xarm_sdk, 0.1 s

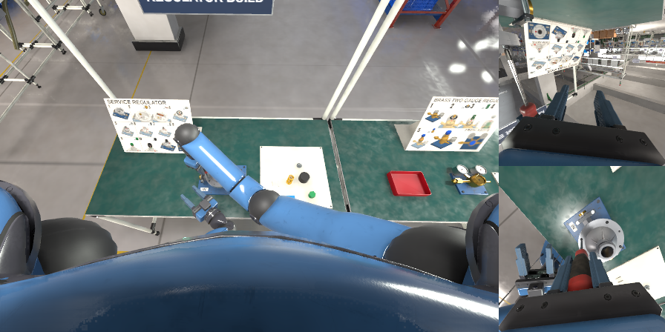R 438 197 237, 0 0 -100, 92 -40 0, 30. L 347 258 176, 65 76 3, -75 63 22, 49. Base. Camera 94 2 942, 45 1 -89, 2 -100 0
right.set_servo_cartesian([437.7, 196.8, 236.9, 179.8, 0.1, 66.4])
right.set_gripper_position(271)
left.set_servo_cartesian([346.7, 257.6, 175.6, 81.8, 77.3, 131.8])
left.set_gripper_position(439)
base.move(0.0, 0.0, 0.0)

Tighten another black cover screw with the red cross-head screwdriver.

right.set_servo_cartesian([438.7, 196.4, 237.7, 179.8, 0.1, 91.5])
right.set_gripper_position(7)
left.set_servo_cartesian([346.4, 257.5, 175.7, 81.7, 77.3, 131.7])
